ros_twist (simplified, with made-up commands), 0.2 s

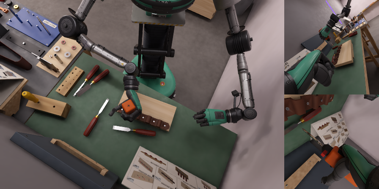R 601 -139 1039, 81 -56 -14, 53 82 -22, 23, tips 17 -8 122, 18 32 98, 5 28 85, -8 25 83, -19 28 89. L 534 208 928, 3 -50 -87, -6 86 -50, 0, tips 21 -44 81, 18 -48 124, 6 -44 74, -10 -40 66, -22 -39 60. Base. Camera 718 -75 1732, -33 2 -94, -6 100 4

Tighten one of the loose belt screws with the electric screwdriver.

right_twist: {linear: {x: 0.019, y: 0.228, z: -0.009}, angular: {x: 0.00, y: 0.00, z: 0.00}}
right_gripper: {position: 0.008}
right_thumb: {thumb_x: 0.000, thumb_y: 0.000, thumb_z: 0.000}
right_index: {index_x: 0.000, index_y: 0.000, index_z: 0.000}
right_middle: {middle_x: 0.000, middle_y: 0.000, middle_z: 0.000}
right_ring: {ring_x: 0.000, ring_y: 0.000, ring_z: 0.000}
right_little: {little_x: 0.000, little_y: 0.000, little_z: 0.000}
left_twist: {linear: {x: 0.000, y: 0.000, z: 0.000}, angular: {x: 0.00, y: 0.00, z: 0.00}}
left_gripper: {position: 0.000}
left_thumb: {thumb_x: 0.000, thumb_y: 0.000, thumb_z: 0.000}
left_index: {index_x: 0.000, index_y: 0.000, index_z: 0.000}
left_middle: {middle_x: 0.000, middle_y: 0.000, middle_z: 0.000}
left_ring: {ring_x: 0.000, ring_y: 0.000, ring_z: 0.000}
left_little: {little_x: 0.000, little_y: 0.000, little_z: 0.000}
cmd_vel: {linear: {x: 0.000, y: 0.000}, angular: {z: 0.00}}
